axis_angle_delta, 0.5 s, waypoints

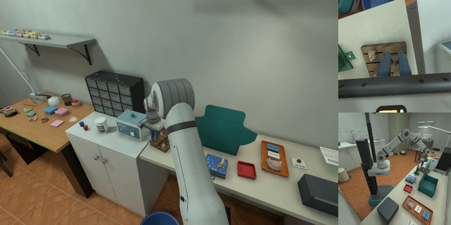R 667 -8 63, -1 0 -100, 79 61 -1, 14. Base. Camera 8 122 692, 79 -26 -56, -31 -95 0

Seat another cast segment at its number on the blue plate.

position: -8.2 -1.9 6.4; rotation: -0.03 0.00 -1.00 15.8; gripper: 1.0
